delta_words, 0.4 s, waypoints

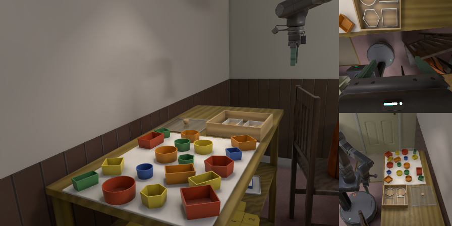R 565 95 1227, 0 100 0, 48 0 88, 110. Base. Camera 1243, -1 24 97, 100 6 0

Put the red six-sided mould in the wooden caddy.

R left 9 near 3 close 40
